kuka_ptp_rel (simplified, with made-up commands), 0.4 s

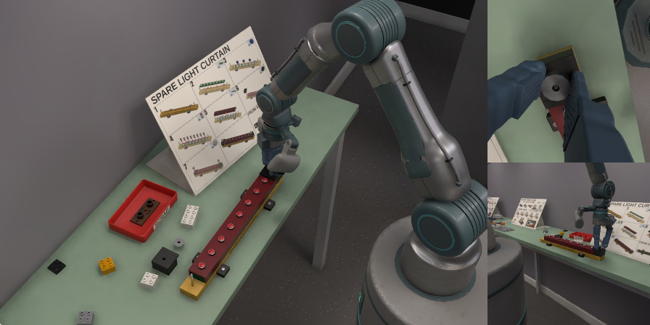R joints 22 36 113 -1 32 -71, 491 -194 66, -1 -1 -100, -76 65 0, 24. Torso joints 245. Base. Camera 75 899 1276, 30 -64 -71, -91 -42 0

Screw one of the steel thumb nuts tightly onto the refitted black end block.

PTP_REL {A1 -0.75, A2 0.66, A3 -1.40, A4 0.09, A5 0.78, A6 49.16}
GRIP(0.0)
